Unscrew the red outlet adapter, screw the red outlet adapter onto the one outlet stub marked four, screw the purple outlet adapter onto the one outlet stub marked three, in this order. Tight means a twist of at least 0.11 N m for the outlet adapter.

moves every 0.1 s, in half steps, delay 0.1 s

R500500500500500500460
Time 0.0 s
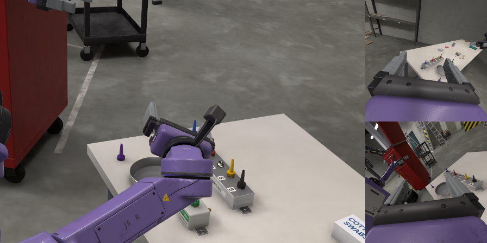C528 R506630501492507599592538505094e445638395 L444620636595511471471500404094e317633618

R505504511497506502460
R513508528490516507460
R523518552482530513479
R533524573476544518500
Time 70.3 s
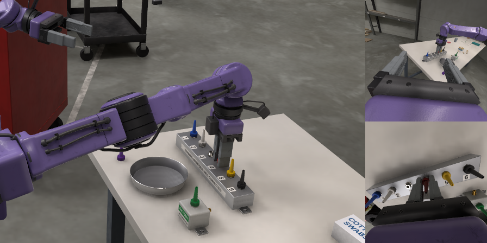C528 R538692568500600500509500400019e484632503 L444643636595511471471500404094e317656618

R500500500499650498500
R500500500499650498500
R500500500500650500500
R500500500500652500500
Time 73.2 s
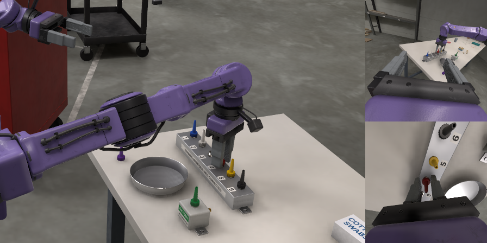C528 R538693568500600499460499408027e484633504 L444643636595511471471500404094e317656618

R500500500500350500500
R500500500500350500500
R500500500500350500500
R500498500500350500500
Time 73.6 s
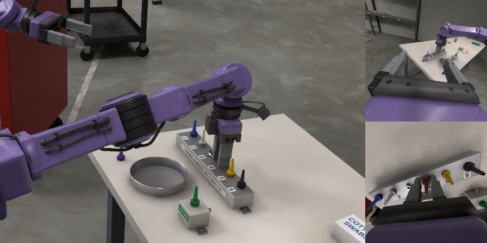C528 R537693568500600499546499411027e484632503 L444643636595511471471500404094e317656618

R500498500500350500500
R502498499498350501500
R502500499498350501500
R500502500500350503500
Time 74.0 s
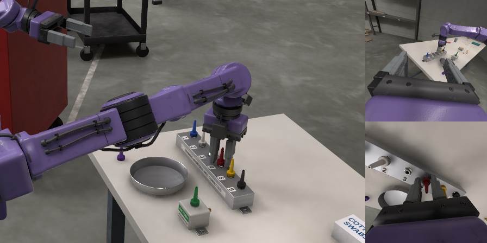C528 R538692568501600499598499479027e484633503 L444643636595511471471500404094e317656618

R500500500501350502500
R500500500501350502500
R500500500500350500500
R500500500500350500500
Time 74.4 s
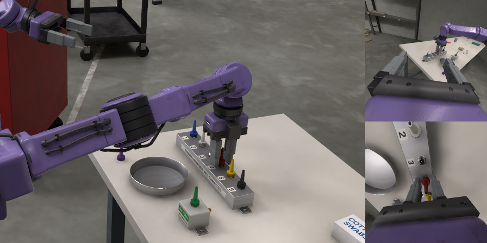C528 R538693568500600500579500562027e484633503 L444643636595511471471500404094e317656618

R500500500498352501500
R499500498498372501500
R499500498498396501500
R499500498500432500500
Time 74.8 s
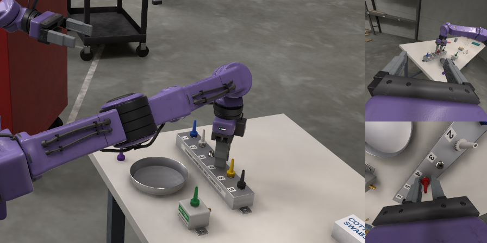C528 R538693568500600499508501600027e484633503 L444643636595511471471500404094e317656618

R500500500500464500473
R500500500500506500500
R500500500500546500500
R500500500500590500500
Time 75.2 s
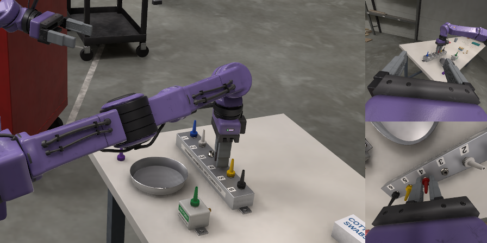C528 R538693568500600499491501600019e484633503 L444643636595511471471500404094e317656618

R500500500500622500500
R500500500500642500500
R500500500502648499500
R500500500502650499500
